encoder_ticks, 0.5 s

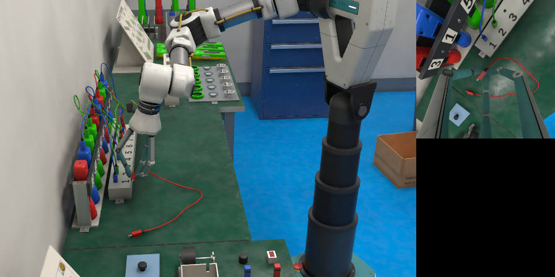R joints 69 29 -86 95 58 -87 -97, 643 -112 103, 20 -11 -97, -94 27 -22, 6, tips 0 -14 198, 6 4 198, -5 5 197. Torso joints 447. Base. Camera 1041 1111 863, -41 -79 -45, -89 46 0
2836,2380,1068,3130,2705,1061,949,6,0,-14,198,6,4,198,-5,5,197,447,0,0,2048

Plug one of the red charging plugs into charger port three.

2888,2472,887,3290,2504,1094,641,6,0,6,191,-3,-12,192,1,-9,193,447,0,0,2048
